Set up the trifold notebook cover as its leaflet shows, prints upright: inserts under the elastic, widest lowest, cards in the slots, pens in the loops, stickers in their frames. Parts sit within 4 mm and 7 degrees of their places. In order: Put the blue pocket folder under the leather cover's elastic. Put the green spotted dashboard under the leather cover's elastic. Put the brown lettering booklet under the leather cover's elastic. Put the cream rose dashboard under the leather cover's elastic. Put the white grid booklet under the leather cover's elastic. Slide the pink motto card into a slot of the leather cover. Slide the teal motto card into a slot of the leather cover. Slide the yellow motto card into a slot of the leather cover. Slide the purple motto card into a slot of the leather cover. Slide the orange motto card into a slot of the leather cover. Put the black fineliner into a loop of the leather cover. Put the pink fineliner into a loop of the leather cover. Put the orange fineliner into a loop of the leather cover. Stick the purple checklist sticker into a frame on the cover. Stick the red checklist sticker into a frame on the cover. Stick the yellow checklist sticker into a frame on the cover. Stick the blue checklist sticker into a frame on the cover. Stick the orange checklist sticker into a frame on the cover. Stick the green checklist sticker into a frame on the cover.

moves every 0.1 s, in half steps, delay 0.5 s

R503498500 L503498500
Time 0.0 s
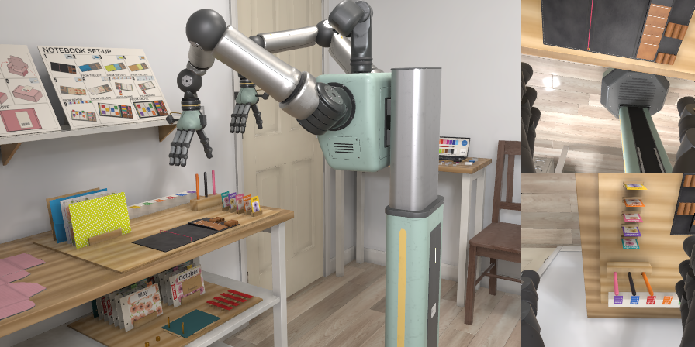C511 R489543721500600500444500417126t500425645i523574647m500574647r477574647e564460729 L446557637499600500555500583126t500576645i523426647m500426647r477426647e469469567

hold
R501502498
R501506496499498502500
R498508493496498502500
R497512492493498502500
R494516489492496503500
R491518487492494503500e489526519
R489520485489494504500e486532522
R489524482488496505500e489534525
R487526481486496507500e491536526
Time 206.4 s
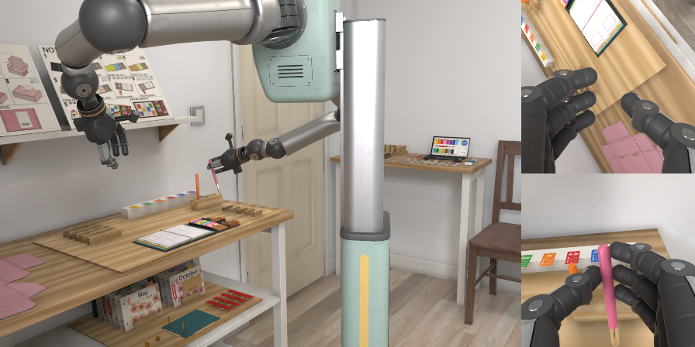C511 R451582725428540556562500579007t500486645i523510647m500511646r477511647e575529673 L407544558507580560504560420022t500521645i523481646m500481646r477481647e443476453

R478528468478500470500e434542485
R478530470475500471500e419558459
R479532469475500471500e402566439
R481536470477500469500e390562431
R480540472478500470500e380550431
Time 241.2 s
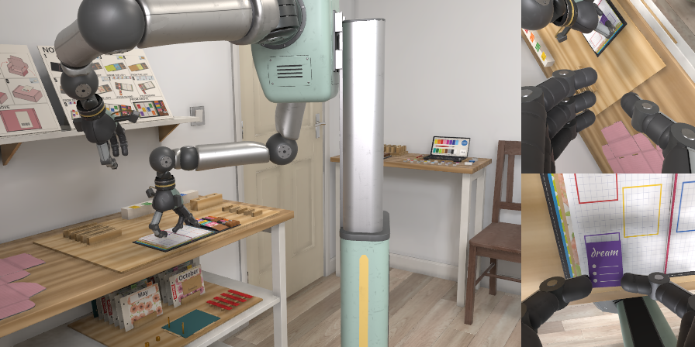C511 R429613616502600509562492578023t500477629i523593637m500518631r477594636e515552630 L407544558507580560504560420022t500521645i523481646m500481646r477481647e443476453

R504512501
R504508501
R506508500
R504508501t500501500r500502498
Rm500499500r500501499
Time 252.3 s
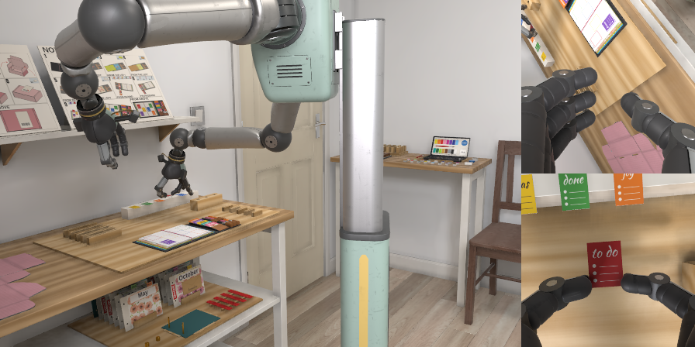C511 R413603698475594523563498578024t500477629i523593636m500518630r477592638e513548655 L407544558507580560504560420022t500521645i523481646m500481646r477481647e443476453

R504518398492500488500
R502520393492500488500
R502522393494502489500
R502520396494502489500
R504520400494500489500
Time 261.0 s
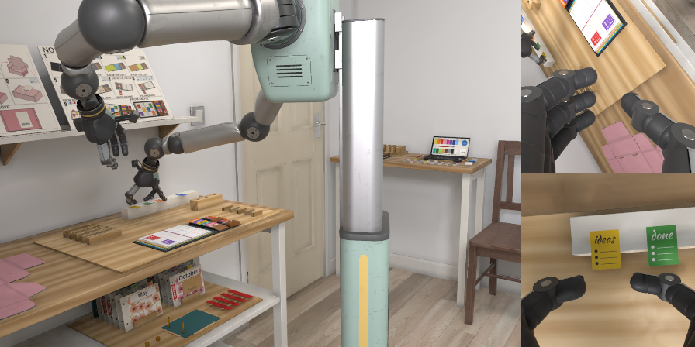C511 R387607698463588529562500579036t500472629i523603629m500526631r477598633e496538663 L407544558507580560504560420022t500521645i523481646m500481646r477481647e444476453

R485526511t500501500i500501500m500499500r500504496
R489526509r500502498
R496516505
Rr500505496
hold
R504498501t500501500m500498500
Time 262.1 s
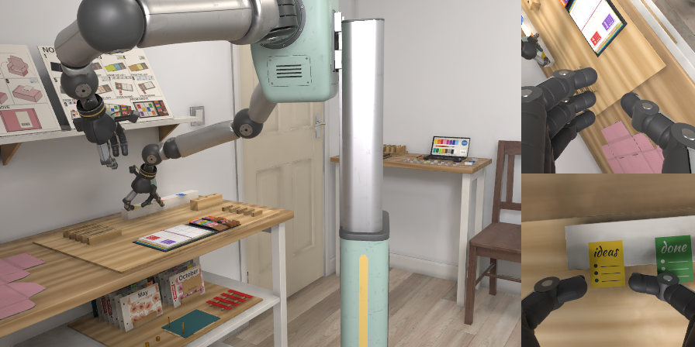C511 R385613699463588529562500579034t500473629i523602630m500525630r477600631e490535663 L407544558507580560504560420022t500521645i523481646m500481646r477481647e444476453

Rt500499499i500499501m500499499r500499501
Rt500501499i500498502m500497499r500498502
Ri500497502r500497503
hold
Ri500498501r500498502
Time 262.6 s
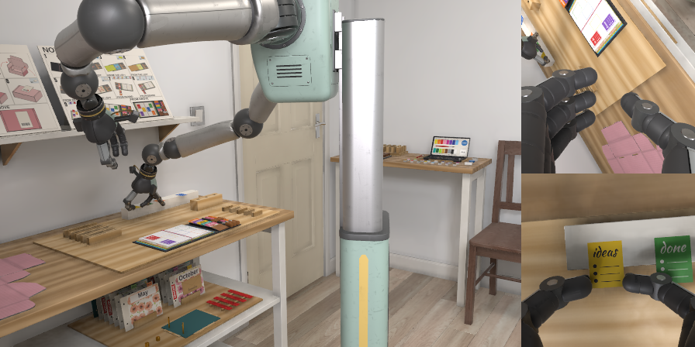C511 R384613699463588529562500579025t500477629i523601631m500519631r477601630e490535663 L407544558507580560504560420022t500521645i523481646m500481646r477481647e444476453

Ri500496503m500497499
Ri500496503r500499501
R501498498
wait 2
R504490495i500499501
R508482491
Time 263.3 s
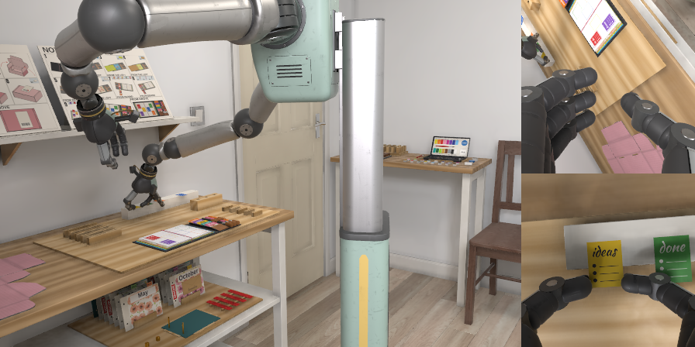C511 R385613700463588529562500578024t500477629i523595635m500519630r477597634e490535663 L407544558507580560504560420022t500521645i523481646m500481646r477481647e444476453

R518476476497500497500t500502499
R530474460495500493500
R540474442495500490500
R545474430495500488500
R551478417492502485500
R555484412492502485500
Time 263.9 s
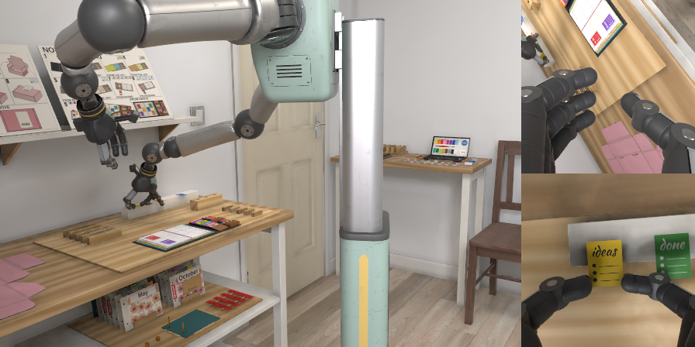C511 R385611698464589529562500579024t500477629i523593637m500518630r477597634e493537662 L407544558507580560504560420022t500521645i523481646m500481646r477481647e444476453

R555492412492502485500
R556498414490502484500
R556506414490500484500
R556512411490500484500
R555518412492502485500
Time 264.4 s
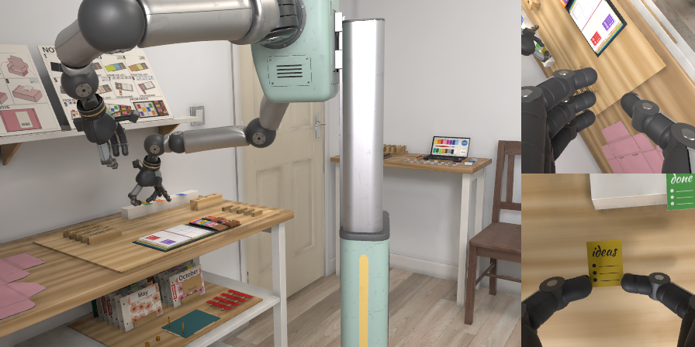C511 R397605679473593524562498578024t500477629i523593637m500518630r477597634e503545654 L407544558507580560504560420022t500521645i523481646m500481646r477481647e444476453

R553524414493502483500
R555526412493500483500
R554526417492500485500
R542520436492500488500
R531516455494502492500
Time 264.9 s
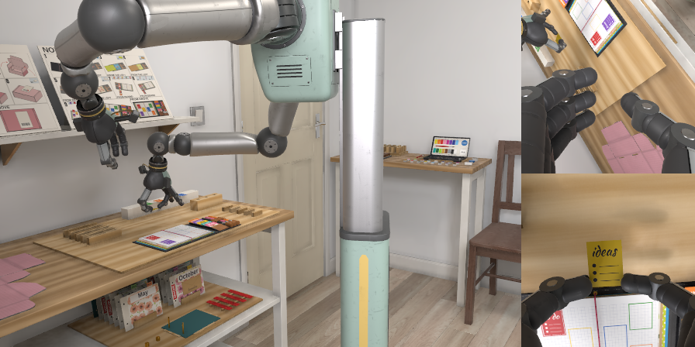C511 R412606655487598516563495578024t500477629i523593637m500518630r477597634e511550643 L407544558507580560504560420022t500521645i523481646m500481646r477481647e444476453

R521510470497500495500
R516506482498500496500
R507502492
hold
R502498501
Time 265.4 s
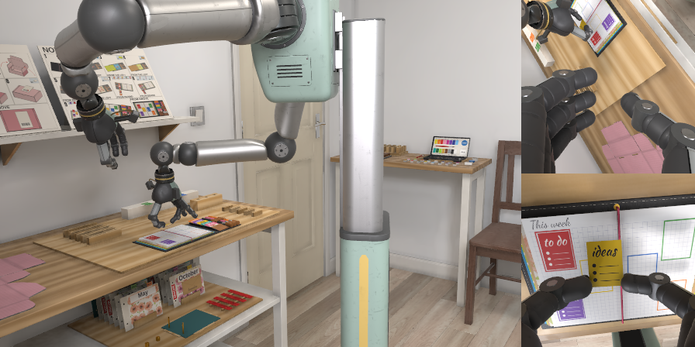C511 R425612634500599510562492578024t500477629i523593637m500518630r477597634e515552634 L407544558507580560504560420022t500521645i523481646m500481646r477481647e443476453

hold
hold
hold
hold
R502498504
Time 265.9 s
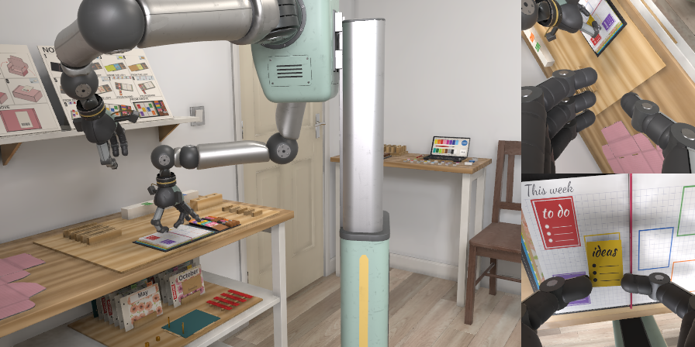C511 R427614630503600509562491578024t500477629i523593637m500518630r477597634e516552633 L407544558507580560504560420022t500521645i523481646m500481646r477481647e443476453

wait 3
R501510498
R503518497
R503518500500498500500
R503514500
R504512501
R504510501t500501499m500498499
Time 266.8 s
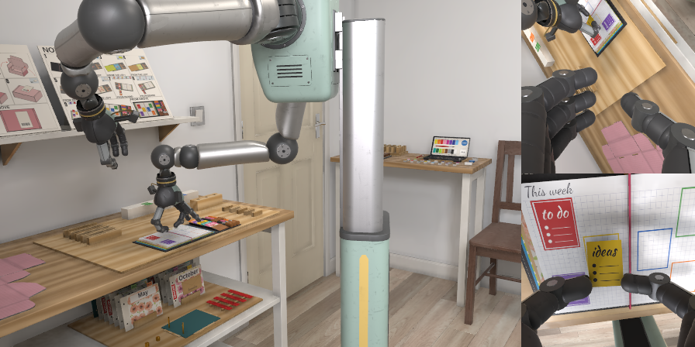C511 R427615630503600509562491578024t500477629i523593637m500518630r477597634e516552634 L407544558507580560504560420022t500521645i523481646m500481646r477481647e443476453

R504506501t500501500m500499500
Rt500499500m500501500
hold
Rt500498500m500502500
Rt500496500i500504497m500505500r500502498
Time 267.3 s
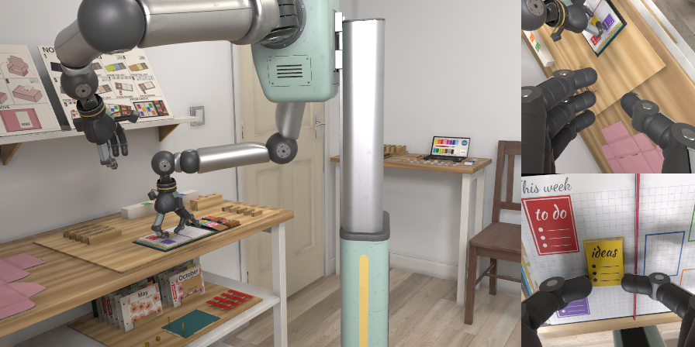C511 R428619630503600509562491578024t500477629i523593637m500519630r477597634e516552634 L407544558507580560504560420022t500521645i523481646m500481646r477481647e443476453

Rt500497500i500507495m500505500r500504497
Ri500508494r500504496
Ri500506495
Rr500503497
hold
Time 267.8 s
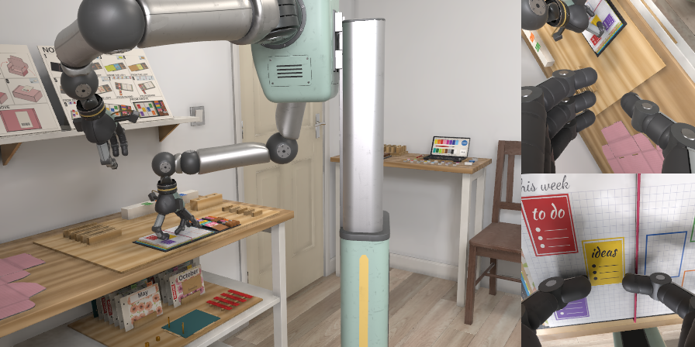C511 R428619630503600509562491578027t500476629i523593637m500521631r477597634e516552634 L407544558507580560504560420022t500521645i523481646m500481646r477481647e443476453

Ri500502498
R502498501r500501499
R503492503
R503486505
R504488514503500500500
R505494525504500501500
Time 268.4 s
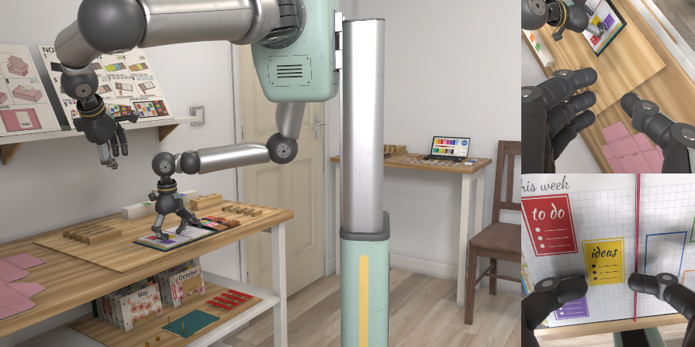C511 R428619630503600509562491578033t500473629i523601631m500524631r477602630e516552634 L407544558507580560504560420022t500521645i523481646m500481646r477481647e443476453

R507498532506502502500
R508500528507502501500
R504500517
hold
hold
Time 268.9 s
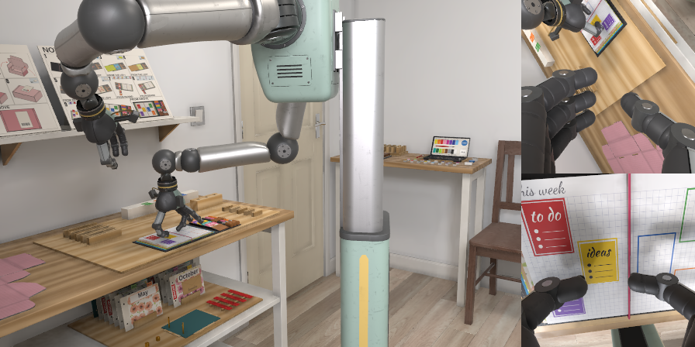C511 R428617633502599511562490578033t500473629i523601631m500524631r477602629e517552636 L407544558507580560504560420022t500521645i523481646m500481646r477481647e443476453

R503498500
hold
R503504500
R502510501
R502510501
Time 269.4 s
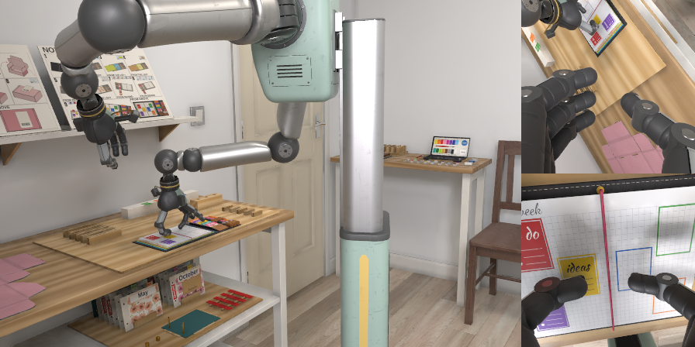C511 R429617636502599514562488577033t500473629i523601631m500524631r477602629e517552638 L407544558507580560504560420022t500521645i523481646m500481646r477481647e443476453

R502506501
R503504500
R504506501
Rt500500501
hold
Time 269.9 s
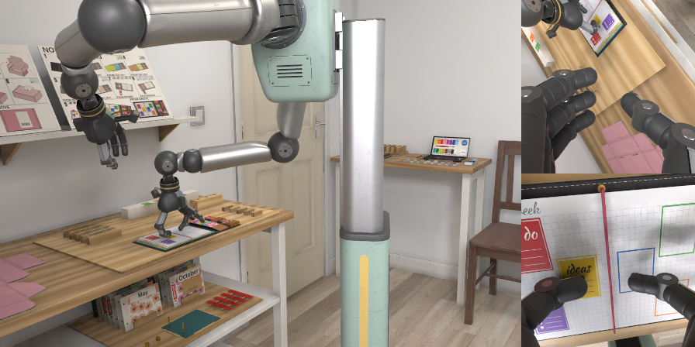C511 R429619636502599514562488577033t500473629i523601631m500524631r477602629e517552638 L407544558507580560504560420022t500521645i523481646m500481646r477481647e443476453

hold
R505496510500500500500t500497502m500502500
R504488520502500501500
R501478538503500505500
R500470558503498508500t500499500
R500466574505498510500
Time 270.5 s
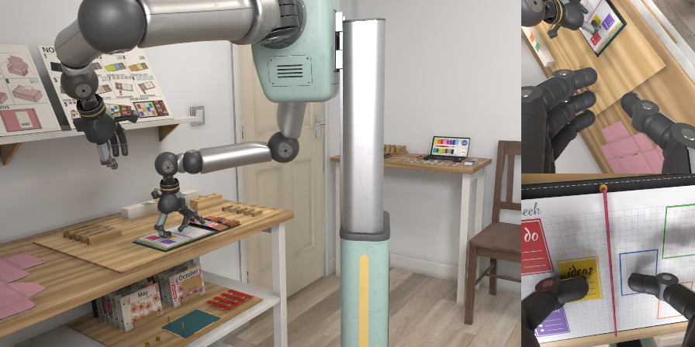C511 R429619636502599514562488577032t500474628i523601631m500524631r477602629e517552638 L407544558507580560504560420022t500521645i523481646m500481646r477481647e443476453

R499464584504500511500
R498464594505500512500
R499466599505498512500
R497470601505498512500
R496474605507500514500
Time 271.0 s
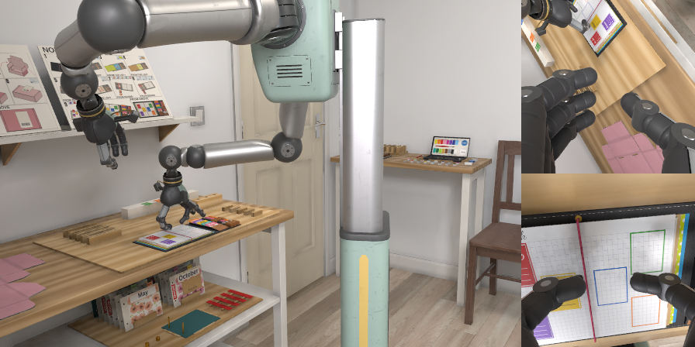C511 R428614648496599516562490578036t500472629i523601631m500526631r477602629e521552642 L407544558507580560504560420022t500521645i523481646m500481646r477481647e443476453

R496482608507500514500
R498488604505498512500
R496494605506498511500e488492529
R496500605506500511500e486488538
R498504607504500511500e483488535
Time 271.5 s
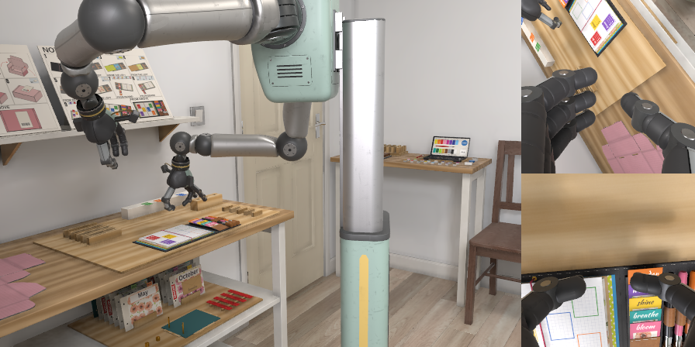C511 R427605675485597520563494578037t500472629i523601631m500526631r477602629e524552646 L407544558507580560504560420022t500521645i523481646m500481646r477481647e443476453

R498506607504500511500
R498508607505500510500
R498508607505498510500
R496508605505498510500
R497508601505500510500
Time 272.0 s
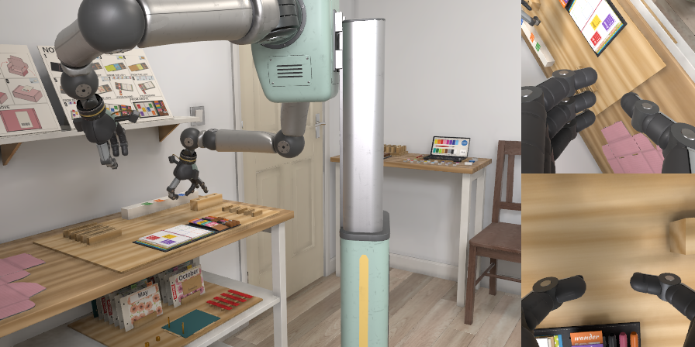C511 R425604704474594524562497578037t500472629i523601631m500526631r477602629e521550653 L407544558506580560504560420022t500521645i523481646m500481646r477481647e443476453

R497504582505500510500e479472548
R500502558e486476538
R501502535502500504500
R500500521
R501498508502500501500
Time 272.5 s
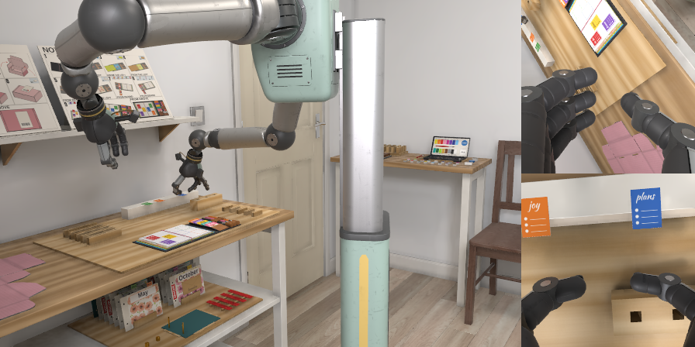C511 R423607733466590527562499579037t500472629i523601631m500526631r477602629e515544665 L407544558506580560504560420022t500521645i523481646m500481646r477481647e444476453

hold
hold
hold
hold
R503498497
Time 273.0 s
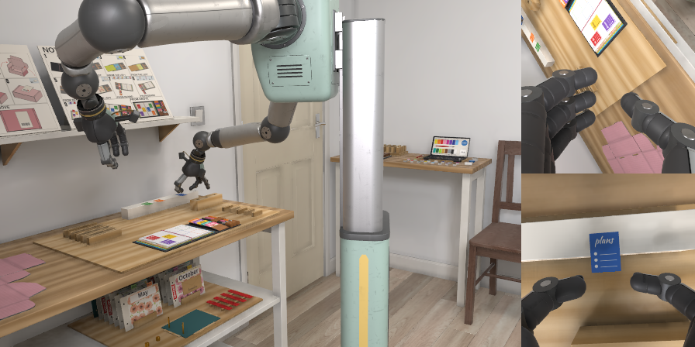C511 R423608744463588528562501579037t500472629i523601631m500526631r477602629e512540671 L407544558507580560504560420022t500521645i523481646m500481646r477481647e444476453

R501498496
hold
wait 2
R496512505t500501500m500499500
R488526508
R491522508
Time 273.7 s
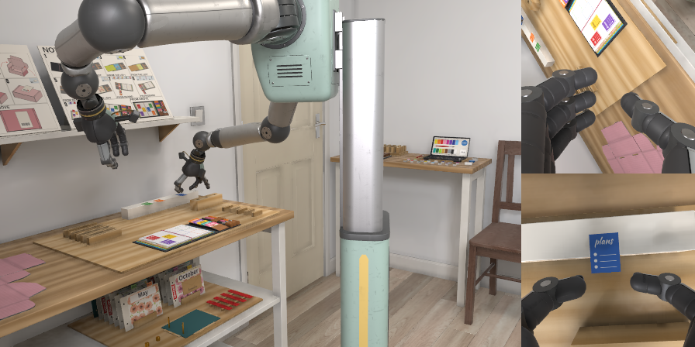C511 R423608743463588529562500579037t500472629i523601631m500526631r477602629e512541670 L407544558507580560504560420022t500521645i523481646m500481646r477481647e444476453

R497512503
R500504500
hold
hold
Rt500501500i500502498m500498500
Rt500505500m500495500
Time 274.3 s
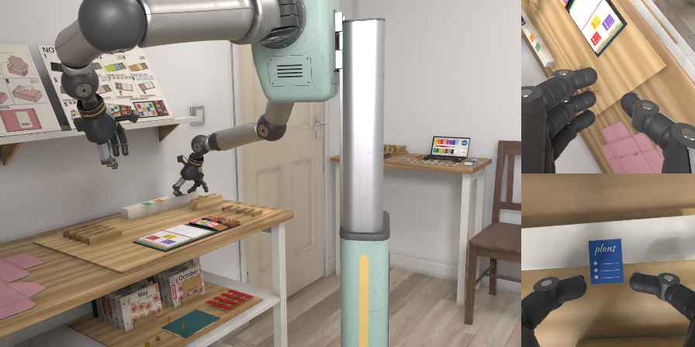C511 R421612745463588529562500579035t500473629i523601631m500525631r477602629e509538672 L407544558507580560504560420022t500521645i523481646m500481646r477481647e443476453

Rm500495500
Rm500495500
Rt500503500m500496500
Rt500503500
Rt500500499
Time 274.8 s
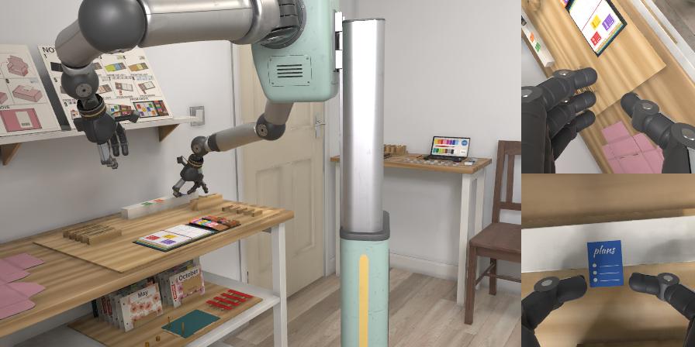C511 R420612745463588529562500579032t500474629i523600631m500524631r477602629e509538672 L407544558506580560504560420022t500521645i523481646m500481646r477481647e444476453

Ri500501499m500498499r500498502
Ri500499500r500497503
Rt500501499i500499501m500496499r500496504
Ri500499501r500494505
hold
Rr500498502
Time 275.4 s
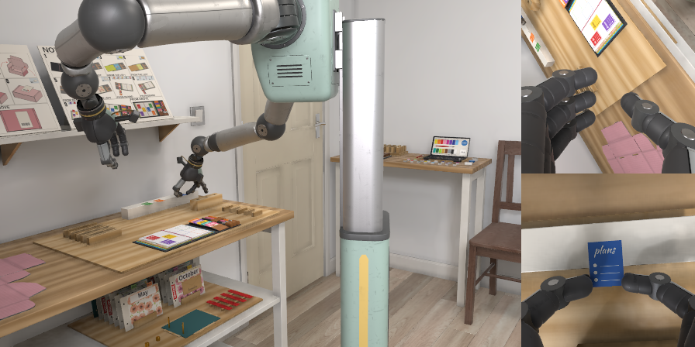C511 R420612745463588529562500579024t500477629i523600632m500519631r477602629e509538672 L407544558507580560504560420022t500521645i523481646m500481646r477481647e444476453

Rr500498502
R503490497
R505482491i500499500r500500499
R509476471500502497500
R512476450498502493500
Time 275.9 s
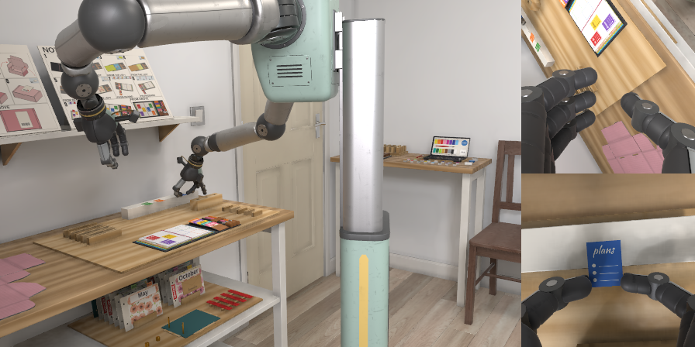C511 R420612745463588529562500579023t500477629i523598634m500518631r477596635e509538672 L407544558507580560504560420022t500521645i523481646m500481646r477481647e444476453

R512476428497500492500i500497502m500497498
R512476415495500490500
R514480404494500489500e518524458
R514482398492500488500e517522456
R514486396492502488500e512518455
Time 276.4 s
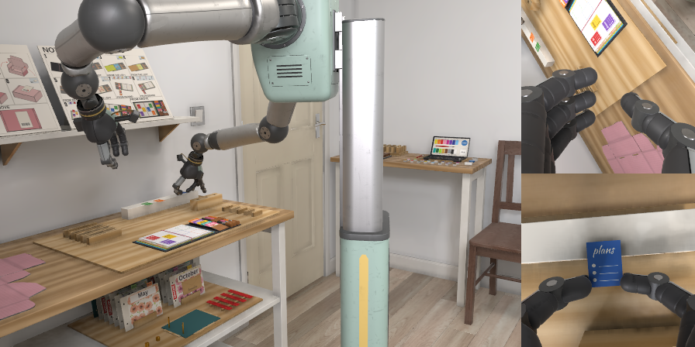C511 R422608739465589529562499578023t500477629i523596634m500518631r477593637e512542668 L407544558507580560504560420022t500521645i523481646m500481646r477481647e444476453

R514490396492502488500
R515496394492500488500
R514500396494500489500
R514506396494500489500
R515510397493500486500
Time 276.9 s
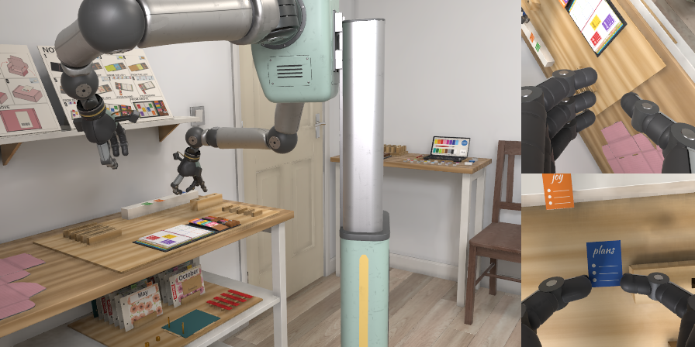C511 R425603713475594524563497578023t500477629i523593636m500518630r477592638e518549655 L407544558507580560504560420022t500521645i523481646m500481646r477481647e443476453

R515516397493502486500
R515518400494502489500
R515520400494500489500
R515522397492500488500
R515522397492500488500
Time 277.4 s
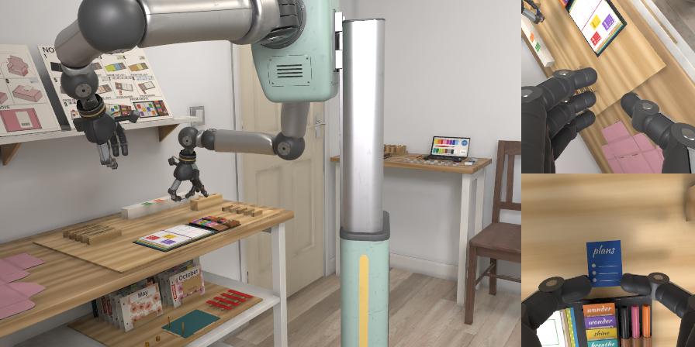C511 R429604683486597518562495578023t500477629i523593636m500518630r477592638e523552645 L407544558507580560504560420022t500521645i523481646m500481646r477481647e443476453

R514520401494500489500
R513516421495502490500
R510512445495502493500
R507508464495500496500
R506504478
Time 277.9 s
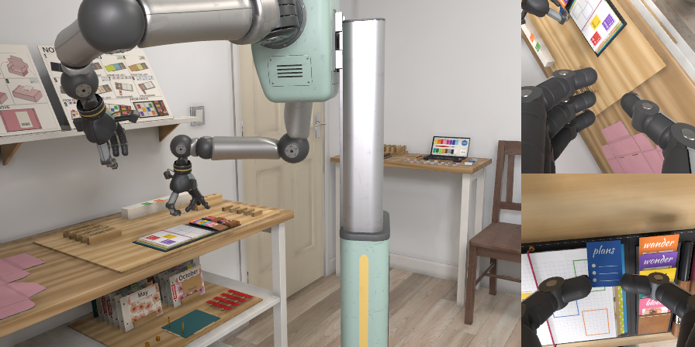C511 R433610655497599513563492578023t500477629i523593636m500518630r477592638e525553639 L407544558507580560504560420022t500521645i523481646m500481646r477481647e443476453

R502500491
hold
hold
hold
hold
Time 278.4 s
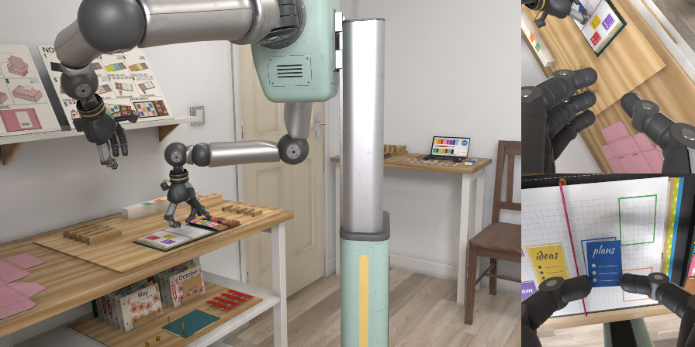C511 R435614640503600509563491577023t500477629i523593636m500518630r477592638e525553636 L407544558507580560504560420022t500521645i523481646m500481646r477481647e443476453

hold
R503500503
hold
R503500503
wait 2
R502508501
R502516501500498500500
R503516500
R504512501
R504510501
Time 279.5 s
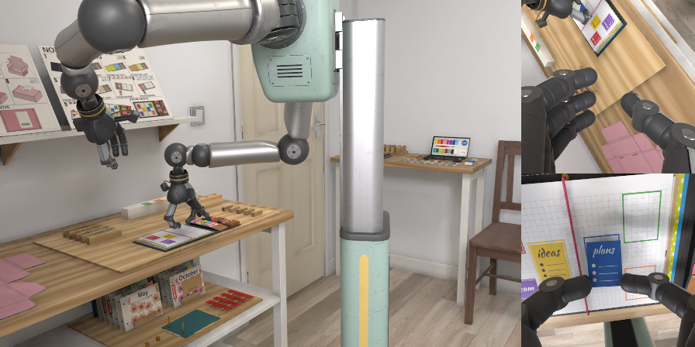C511 R435614640502600509563491577023t500477629i523593636m500518630r477592638e525553635 L407544558507580560504560420022t500521645i523481646m500481646r477481647e443476453

R506508500t500501500r500504497
Rm500499500r500501499
Rt500499500m500501500r500501500
R502500501
Rt500498500m500502500r500501499
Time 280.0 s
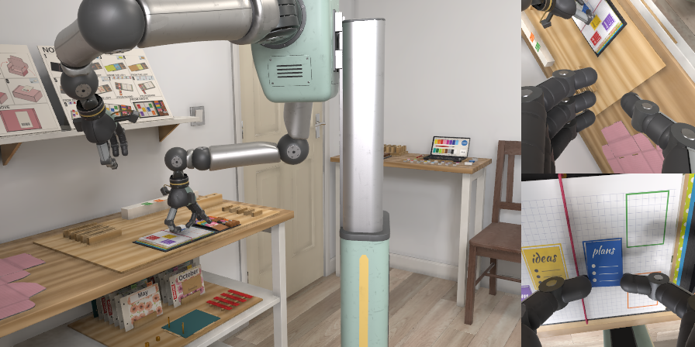C511 R436618640503600509562491578024t500477629i523593636m500518630r477592638e525553636 L407544558507580560504560420022t500521645i523481646m500481646r477481647e443476453

Rt500496500i500503498m500505500r500504497
Rt500495500m500506500
Rt500495500i500503498
Rt500496500r500502499
Rt500497500
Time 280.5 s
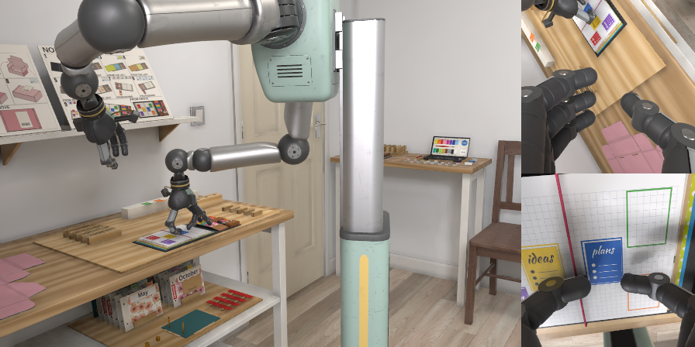C511 R436619640503600509562491578025t500476629i523593636m500519631r477592638e525553636 L407544558507580560504560420022t500521645i523481646m500481646r477481647e443476453

hold
Rt500498501
R503498503t500500501
R503492503t500501501
R503486505
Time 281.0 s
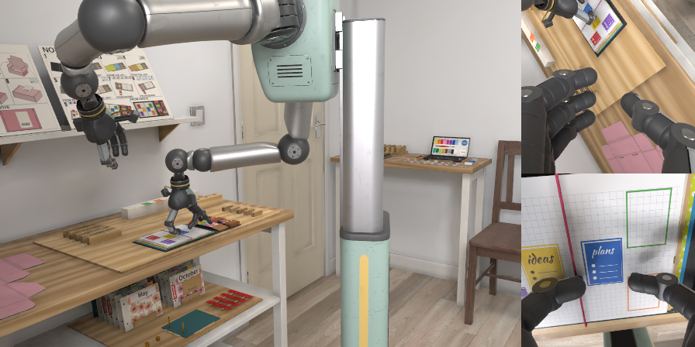C511 R436618640502600509562491578036t500471628i523597634m500524631r477596635e525553636 L407544558507580560504560420022t500521645i523481646m500481646r477481647e443476453

R504490514503500500500t500502500i500502498r500504497
R506498524506500500500t500503500i500504497r500505496
R506502529506500500500i500505496
R506502529504500501500r500504496
R506500518r500504496
